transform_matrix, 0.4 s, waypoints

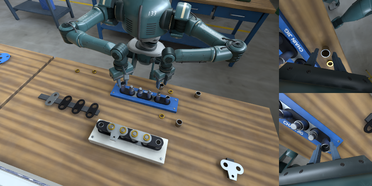R 423 -5 79, 0 0 -100, 77 -64 0, 29. L 320 198 36, 0 0 -100, -77 64 0, 45. Base. Camera 908 215 673, -60 -15 -78, -29 96 4
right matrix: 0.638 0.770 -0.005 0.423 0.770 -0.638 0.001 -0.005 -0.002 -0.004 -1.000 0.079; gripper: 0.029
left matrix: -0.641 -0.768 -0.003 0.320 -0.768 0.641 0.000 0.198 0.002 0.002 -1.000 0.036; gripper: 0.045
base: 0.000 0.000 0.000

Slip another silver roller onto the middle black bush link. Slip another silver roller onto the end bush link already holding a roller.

right matrix: 0.638 0.770 -0.004 0.423 0.770 -0.638 0.002 -0.005 -0.001 -0.004 -1.000 0.051; gripper: 0.040
left matrix: -0.634 -0.774 -0.003 0.320 -0.774 0.634 0.000 0.198 0.001 0.002 -1.000 0.027; gripper: 0.019
